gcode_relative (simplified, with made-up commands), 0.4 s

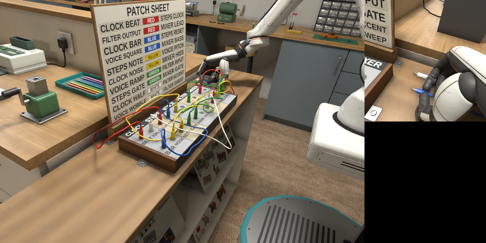R 627 -118 -1, 5 42 -91, 100 0 6, 0, tips 25 52 154, 26 78 157, 9 61 105, -14 57 94, -30 55 85. Base. Camera 245 830 421, 40 -76 -51, -87 -50 6

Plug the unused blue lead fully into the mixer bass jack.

G91 G1 X0.1 Y0.0 Z8.6 A0.0 B0.0 C0.0 S0.3
M100 (thumb) -0.8 1.8 -0.9
M100 (index) -0.3 -0.1 -0.6
M100 (middle) 0.1 -0.6 -7.9
M100 (ring) 0.1 -0.1 -5.4
M100 (little) 1.3 1.1 -6.1
